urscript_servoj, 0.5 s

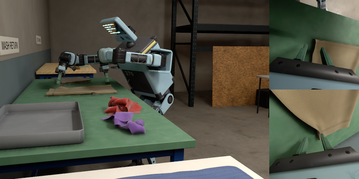R joints 119 39 -78 86 74 -74 80, 679 -206 54, 41 17 -90, 47 80 37, 44. L joints 131 -10 -88 100 -75 97 -100, 312 -97 56, -8 18 -98, 50 86 11, 44. Torso joints 286. Base. Camera 1576 1591 339, -67 -72 -17, -73 68 1
servoj([2.0746, 0.6815, -1.3606, 1.4976, 1.2917, -1.2894, 1.3950]) # right
rq_move(154) # right
servoj([2.2903, -0.1700, -1.5419, 1.7408, -1.3168, 1.6977, -1.7406]) # left
rq_move(152) # left
set_torso([0.286])
set_base([0.000, 0.000, 0.0000])

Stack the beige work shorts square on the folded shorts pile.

servoj([2.2239, 0.6417, -1.3730, 1.4357, 1.4497, -1.5500, 1.3365]) # right
rq_move(139) # right
servoj([2.3619, -0.1347, -1.4393, 1.7098, -1.2668, 1.7428, -1.7839]) # left
rq_move(138) # left
set_torso([0.284])
